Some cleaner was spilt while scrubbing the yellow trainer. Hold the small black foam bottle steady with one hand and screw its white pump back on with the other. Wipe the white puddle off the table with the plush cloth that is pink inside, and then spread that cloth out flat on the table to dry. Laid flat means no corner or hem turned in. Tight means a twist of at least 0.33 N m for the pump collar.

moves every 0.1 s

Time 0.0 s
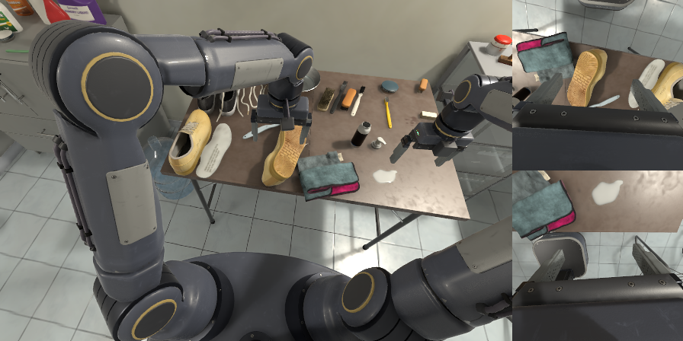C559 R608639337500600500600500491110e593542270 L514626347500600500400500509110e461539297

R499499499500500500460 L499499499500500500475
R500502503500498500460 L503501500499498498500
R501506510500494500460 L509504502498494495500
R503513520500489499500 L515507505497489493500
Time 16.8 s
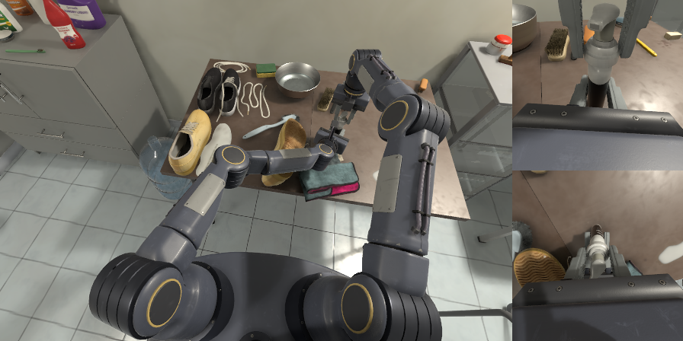C560 R578665400502600499586498449036e573587324 L580680403550534580585501447027e482634331

R495500498501549502500
R495500499501549502500
R495501499501548502500
R494501499502550502500
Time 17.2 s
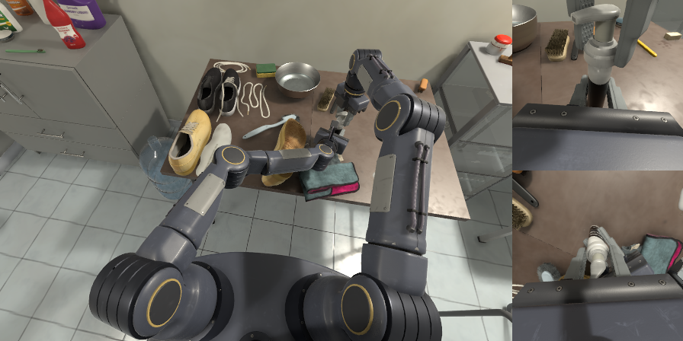C560 R578665400502600499533498406036e571587325 L580680403550533580585501447027e481634331

R495500499502550501500
R495500500502536501500
R495500500501517501500
hold
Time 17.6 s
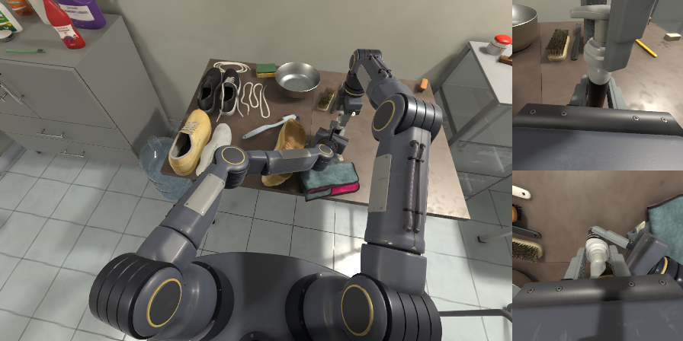C560 R578665400501600498492498400036e570586325 L580680403550533580585500447027e481634331

hold
R499499499500500500500
hold
hold
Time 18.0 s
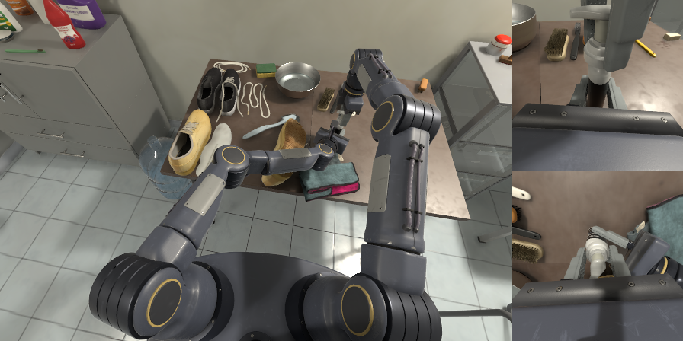C560 R578665400501600498492498400036e570587325 L580680403550534580585500447027e482634331

hold
hold
R499499499500500500500
hold
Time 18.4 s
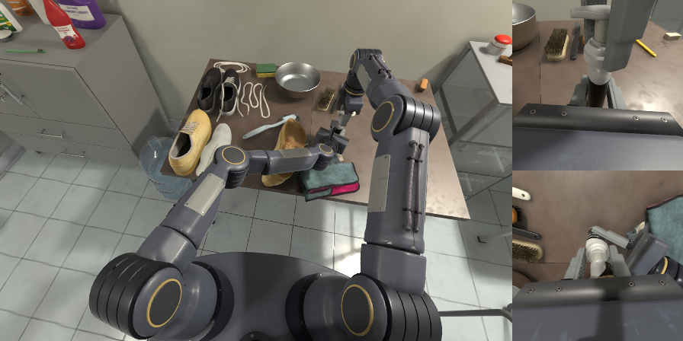C560 R579665400501600497492498400036e570587325 L580680403550534580585500447027e482634331

hold
hold
R498499499500500500530
hold
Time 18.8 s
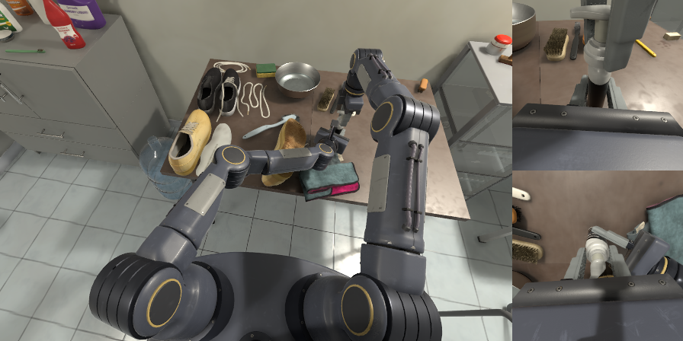C560 R579665400501600497492497400036e570587325 L580680403550534580585500447027e482634331

hold
hold
hold
hold
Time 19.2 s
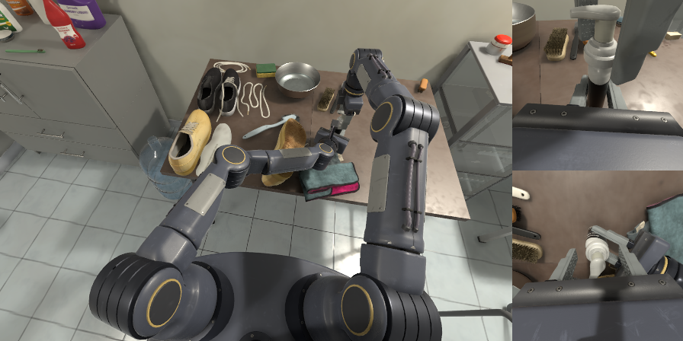C560 R578665400501600497492497400066e570588325 L580680403550535579585500447027e482634331

R500499498501499500500
R498499499502487501500
R495499499502469501500
R495499499501454501500
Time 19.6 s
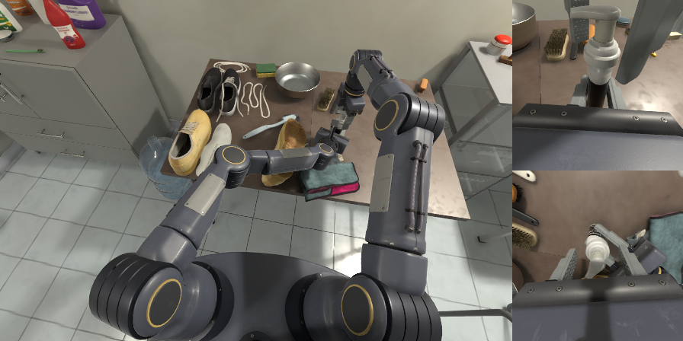C560 R577665400500600500520500402066e570586325 L580680403550535579585500447027e482634331

R497499499501446500500
R499500499500443500500
R499499499500442500500
R499499499500442500500
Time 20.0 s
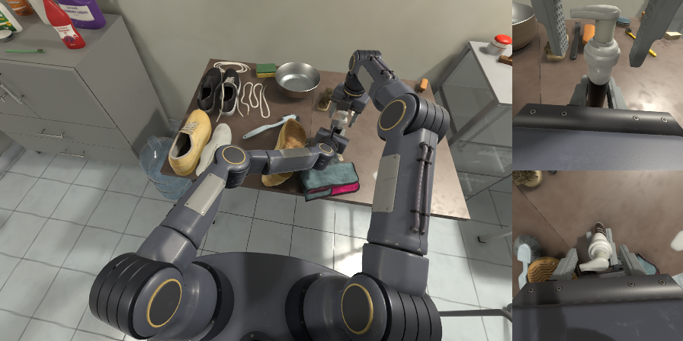C560 R577665400500600500585500447066e572586324 L580680403550535579585500447027e482634331

R499499499500442500500
R499499499500442500500
R499499498500441500500
R499499498500441500500
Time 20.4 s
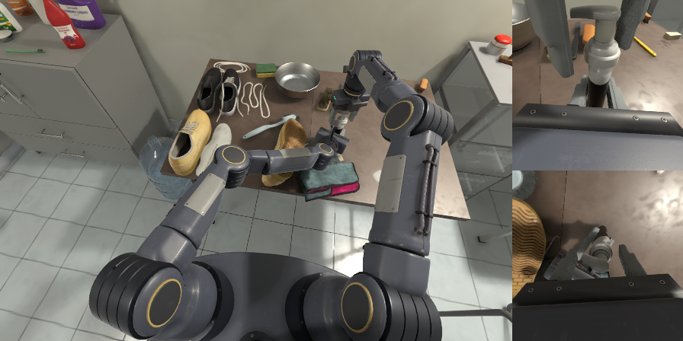C560 R577665400500600500596500527066e575587324 L580680403550535579585500447027e482634331

R499499499500442500500
R499499499500442500500
R499499499500443500500
R499499499501446500500
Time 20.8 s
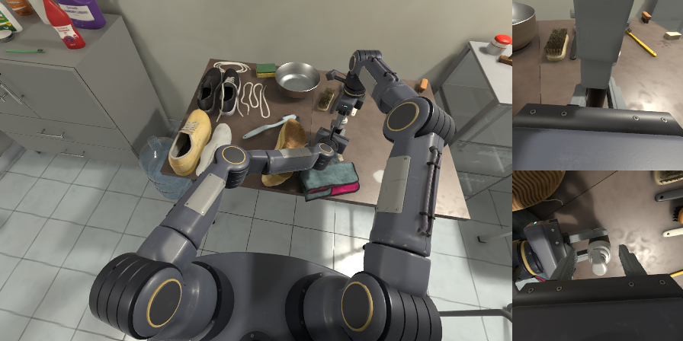C560 R577665400500600500555500584066e576588324 L580680403550535579585500447027e482634331

R499499499501450500500
R499498499500466500500
R499499499500484499500
hold
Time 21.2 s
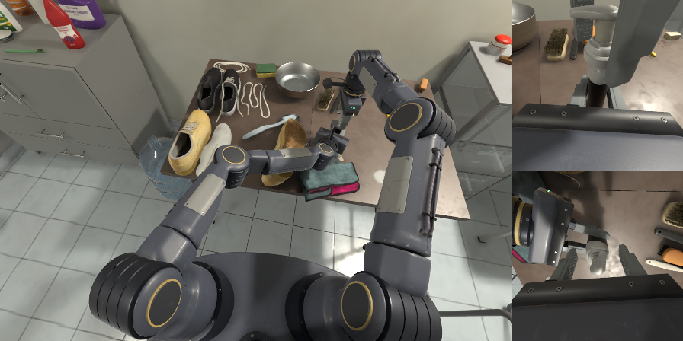C560 R577666400500600500508500600066e577589323 L580680403550535579585500447027e482634331

R499499498500500500464
hold
hold
hold
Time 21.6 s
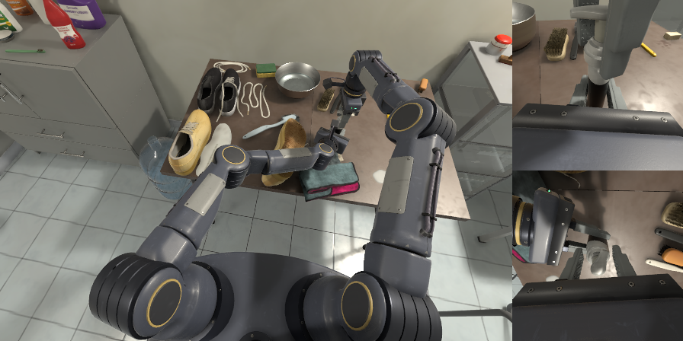C560 R577666400500600500508500600039e577589323 L580680403550535579585500447027e482634331

hold
hold
hold
R499499499500510500500
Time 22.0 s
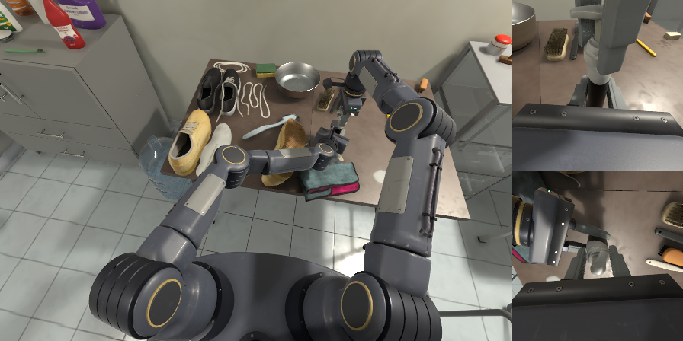C560 R577666400500600500509500600036e577589323 L580680403550534579585500447027e482634331

R499499499500524500500
R499499499500539500500e499503501
R499499498500550500500
R499499498500555500500
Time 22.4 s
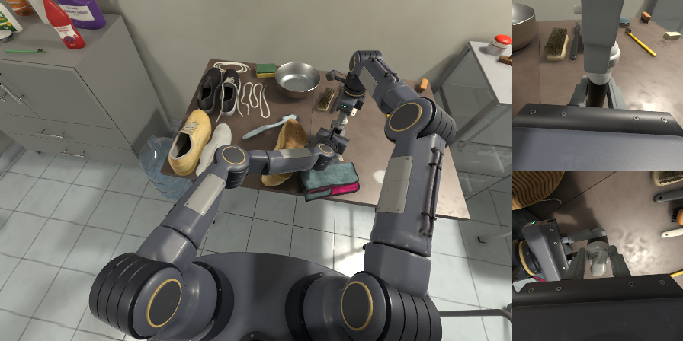C560 R577666400500600501562500578036e577589323 L580680403550534580585500447027e482634331

R498499497500557500500
R498499497499557500500
R497499497499557501500
R497499497499557501500
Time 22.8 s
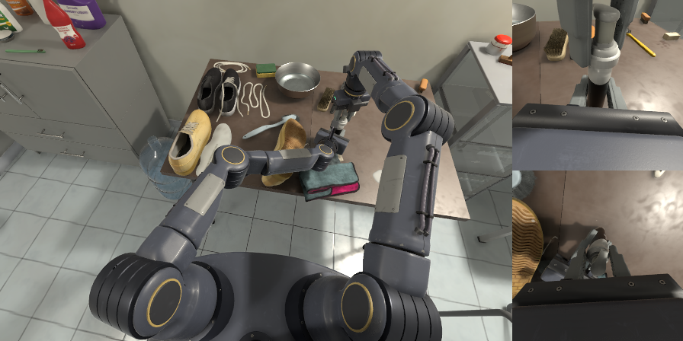C560 R578666401501600501598499519036e575587324 L580680403550534580585500447027e481634331

R496499497499558501500
R495499497499558501500
R495499496499558501500
R494499496499555502500
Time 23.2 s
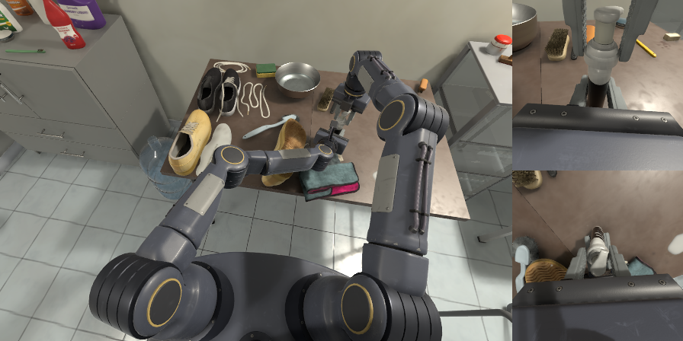C560 R579666401502600501574499432036e572586324 L580680403550533580585500447027e481634331

R494499497500549502500
R493499497500540502500
R493499497499532502500
R493499497499524502500
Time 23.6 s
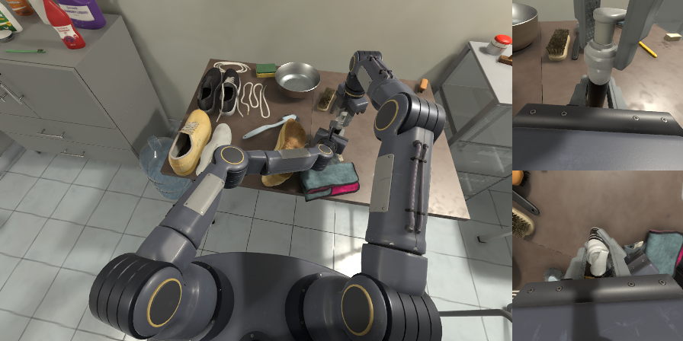C560 R579666400502600500528500404036e570586325 L580680403550534580585500447027e481634331

R493498498500516502500
R493498498500510502500
R493498498500506502500
R493499498500505502500
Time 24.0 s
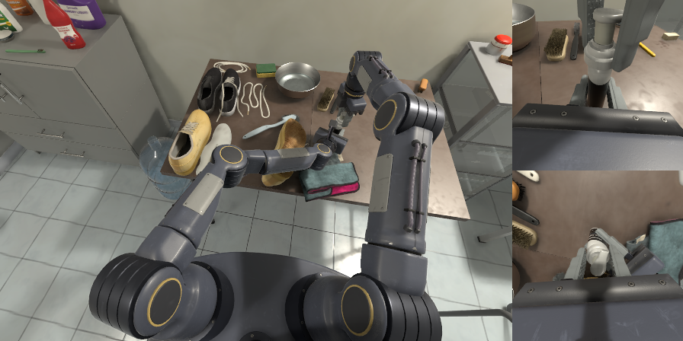C560 R579666400502600500516500401036e570585325 L580680403552534579584499445028e480634331

L502499499500498501500
hold
R493498499
hold
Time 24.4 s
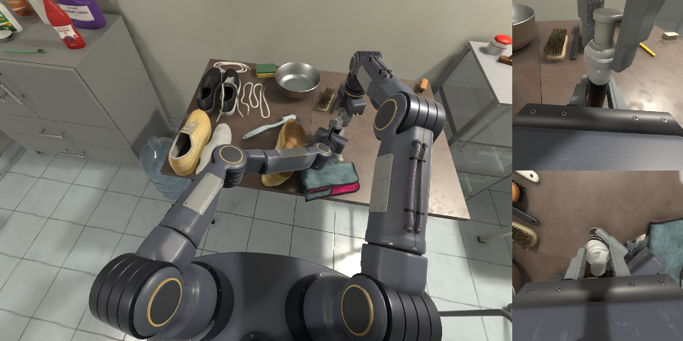C560 R579666400502600500516500401036e570585324 L580680403552534579584499445028e480634331

R499499499500500500500
L502499499
hold
hold
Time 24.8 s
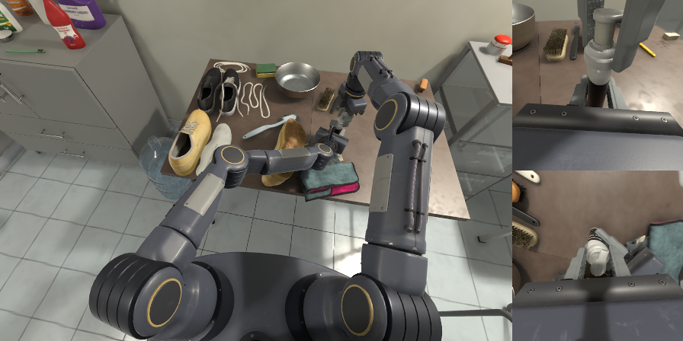C560 R579666400502600501517500401036e570585325 L580680403551534579584499446027e481634331

hold
R499499499500500500500
hold
hold
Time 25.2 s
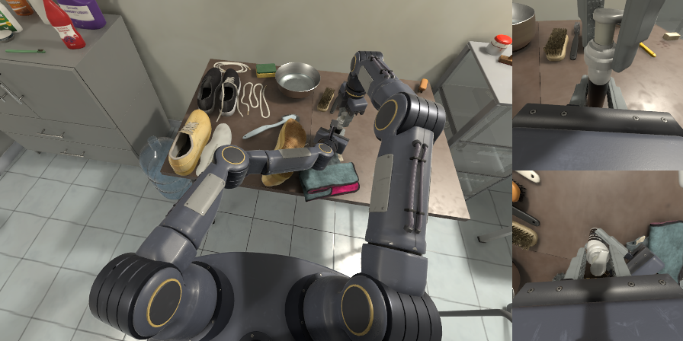C560 R579666400502600500517500402036e570585325 L580680403550534579584500446027e481634331

hold
R499499499500500500500
hold
hold
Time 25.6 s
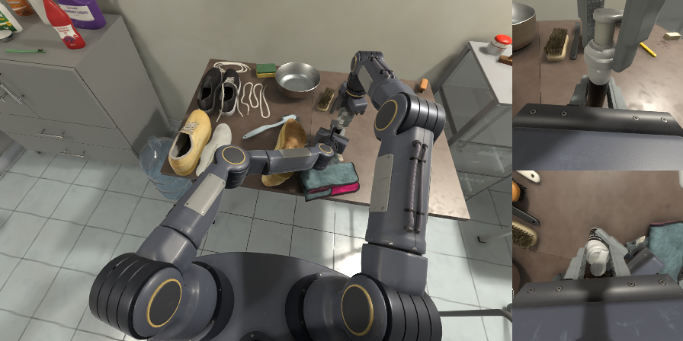C560 R579666400502600500518500402036e570586325 L580680403550534579585500447027e482634331

hold
hold
R499499499500500500526
L499499499
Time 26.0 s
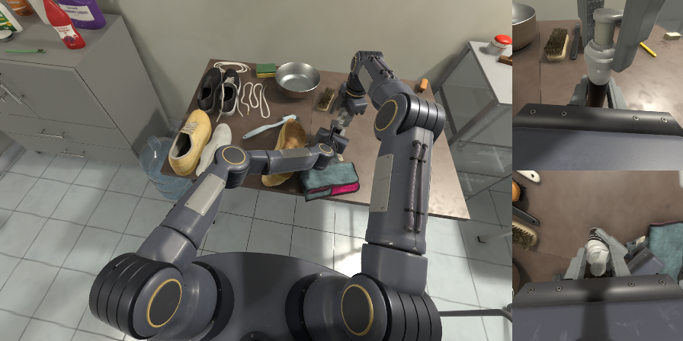C560 R579666400502600500518500402036e570586325 L580680403550534580585500447027e482634331

hold
hold
hold
hold
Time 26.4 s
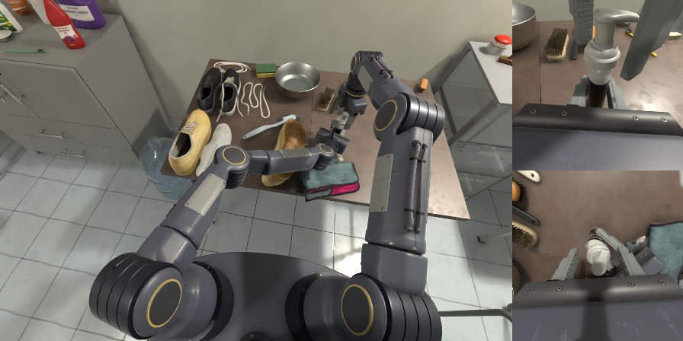C560 R579666400501600500518500402062e570586325 L580680403550534580585500447027e482634331

hold
hold
hold
hold
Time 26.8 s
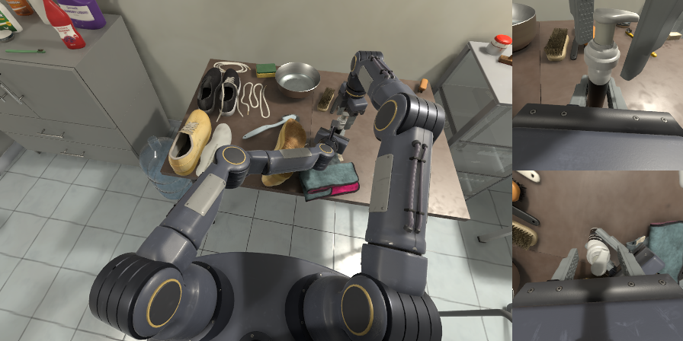C560 R579666400502600500518500402062e570586325 L580680403550534580585500447027e482634331

R496493498500503501500 L499499499500500500540
R492484498500505502500 L499499499500500500540
R492471498 L499499499500500500540
R495459499 L499499499500500500538
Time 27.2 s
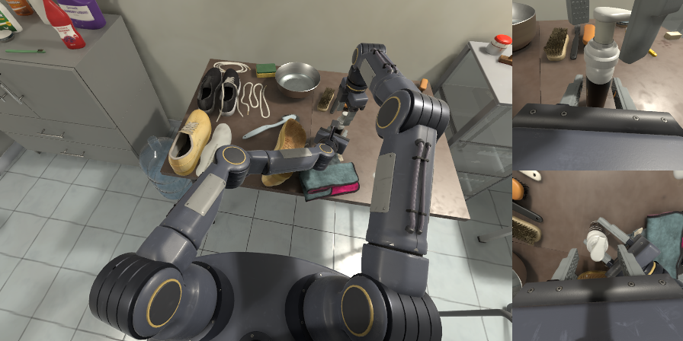C560 R577661400500600500514500401062e570583324 L580681403550534580585500447046e482634331

R504457497500497500500 L497496496
R514467494499492500500 L493492490
R525480490499487500500 L487485481
R532489488500483500500 L482477472
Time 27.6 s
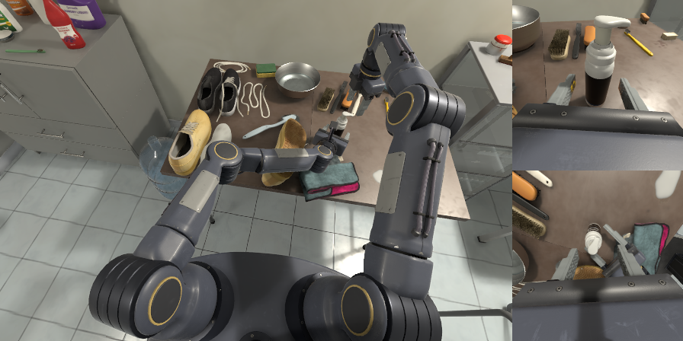C560 R584646398500600499526500403062e572578321 L577677398550534580585500447070e477632333

R534495486501481500500 L480467469
R532498484500480499500 L481458469
R525502481500480499482 L481453472
R516505479500480500500 L479454473
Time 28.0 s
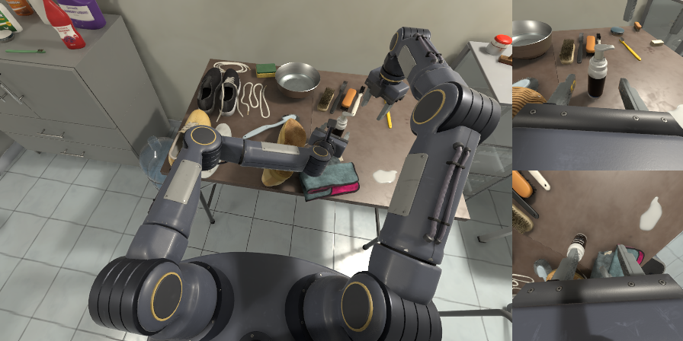C560 R596647391500600500552500415062e580574316 L569660386550534580585500447070e465623338

R509509476500480500500 L472460473500502500500
R503513475500480500500 L464469473499506501500
R497516472500480500500 L456480473498509502500
R493517471500480500500 L452489473498511502500
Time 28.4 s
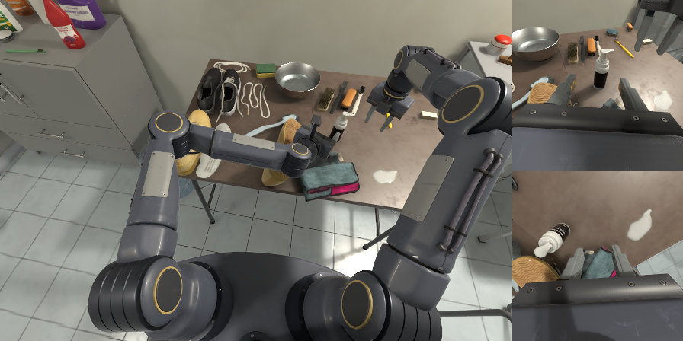C560 R597653381500600500575500433044e585566309 L554649375556537574580501440070e448613340

R492518470500480500500 L450495474498511502500
R492519470500480500500 L449496474497511502500
R491519470500480500500 L450496473497511502500
R491520470500480500500 L449496473498512502500
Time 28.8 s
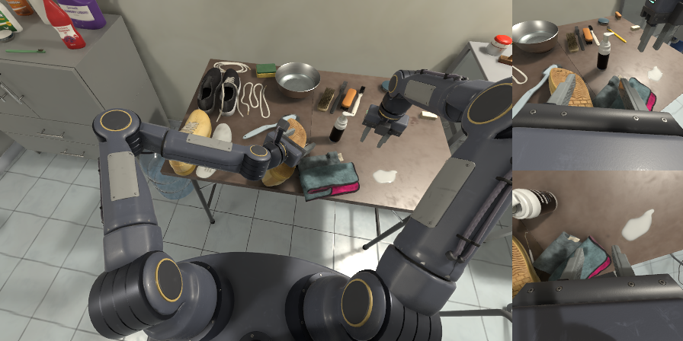C559 R595660371500600500589500454044e588561303 L536648366564540565571501429070e423606335

R491520469500480500500 L449497473498512502500
R491519470500481500500 L449497474497511502500
R492519470500481500500 L451497474497511502500
R493519470500481500500 L454496475498510502500
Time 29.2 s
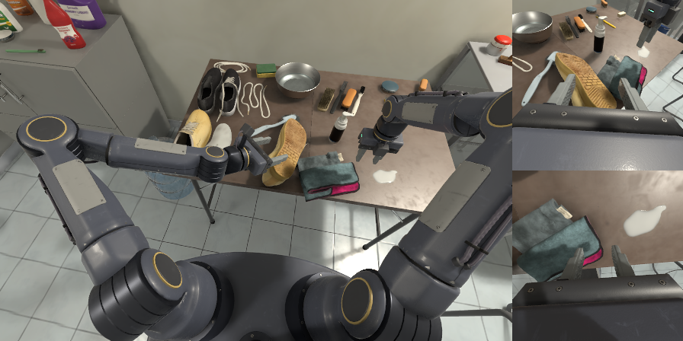C559 R591669357500600500599500484044e590558299 L513647355573545551557500418070e399595321

R492520470500480500500e509500493 L461497479498509502500
R492520470500480500500 L471498484499507502500
R493518473500482500500 L483499491499504501500
R494514478500485500500 L493499496
